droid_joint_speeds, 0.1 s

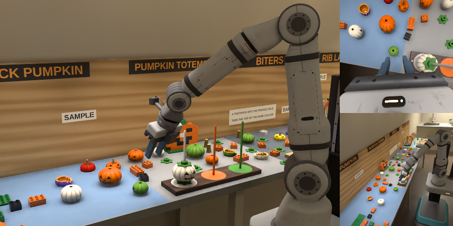R joints 50 2 127 -28 28 49, 320 -382 952, 11 -47 -88, -97 -23 0, 35. Torso joints 385. Base. Camera 867 586 1334, -52 -83 -22, -85 53 1

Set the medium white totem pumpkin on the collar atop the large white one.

[-0.02, 0.46, -0.55, 0.98, -0.14, -1.78, 0.34, 0.000, 0.000, 0.000, 0.00]
